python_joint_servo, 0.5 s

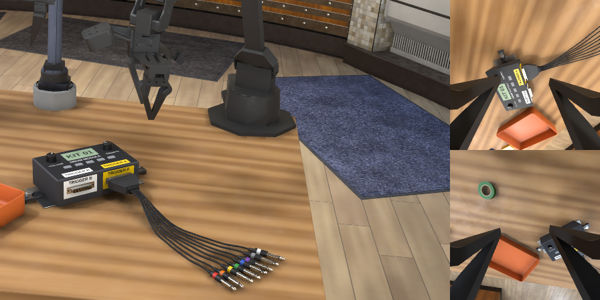R joints 61 35 36 0 113 60, 293 -42 1038, -3 -6 -100, -3 100 -6, 66. L joints 32 23 67 4 90 -47, 452 208 977, -4 -5 -100, 98 19 -5, 66. Camera 1562 187 1398, -90 14 -41, 11 99 9
right.servo_j([1.072, 0.602, 0.631, 0.002, 1.980, 1.039])
right.gripper.move(0.066)
left.servo_j([0.561, 0.404, 1.167, 0.064, 1.578, -0.817])
left.gripper.move(0.066)

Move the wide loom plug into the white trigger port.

left.servo_j([0.570, 0.580, 1.086, 0.099, 1.525, -1.737])
